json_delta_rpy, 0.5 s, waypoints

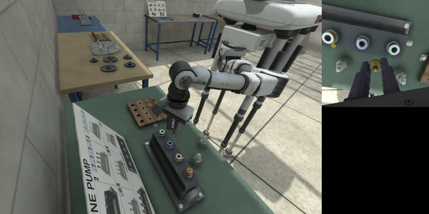R 777 167 173, 0 -1 -100, 28 -96 0, 18. Base. Camera 1063 439 596, -49 -60 -64, -81 58 8

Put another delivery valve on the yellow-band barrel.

{"arm": {"position": {"x": 31.9, "y": 85.3, "z": -4.4}, "rotation": {"roll": 0.6, "pitch": -0.2, "yaw": 1.9}, "grip": 0.08}}
